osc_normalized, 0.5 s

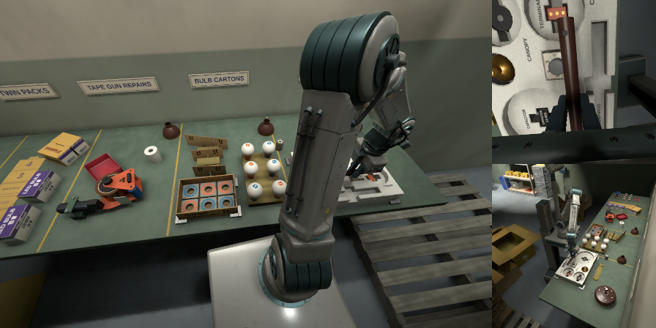R 297 -328 124, 1 0 -100, -100 10 -1, 18. Base. Camera -3 134 668, 60 -13 -79, -22 -98 0

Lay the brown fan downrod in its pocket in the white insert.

[-0.251, 0.030, -0.204, 0.000, 0.000, 0.000, 0.77, 0.000, 0.000, 0.000]
